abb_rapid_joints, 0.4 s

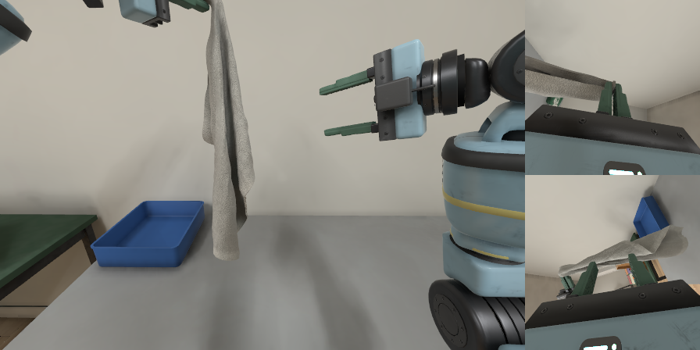R joints 101 8 -5 105 55 -99 94, 555 -114 545, 65 72 -24, -16 -18 -97, 56. L joints 145 29 -64 72 -98 49 -71, 628 106 722, 80 -60 -3, 2 -2 100, 5. Torso joints 414. Base. Head 0 20. Camera 203 0 561, 94 0 -34, 0 -100 0
T_ROB_R: MoveAbsJ [100.9,8.2,-4.9,105.5,55.3,-98.6,94.3], vmax, fine, tool0;
T_ROB_R: g_MoveTo 55.7;
T_ROB_L: MoveAbsJ [145.3,29.3,-64.2,72.2,-98.4,49.3,-71.2], vmax, fine, tool0;
T_ROB_L: g_MoveTo 4.6;
Set_torso [413.9];
Set_base [0.0,0.0,0.0];
Set_head [0.0,20.1];

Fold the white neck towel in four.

T_ROB_L: MoveAbsJ [148.8,27.1,-69.9,73.3,-112.0,52.4,-56.1], vmax, fine, tool0;
T_ROB_L: g_MoveTo 0.0;
Set_base [0.0,0.2,0.0];
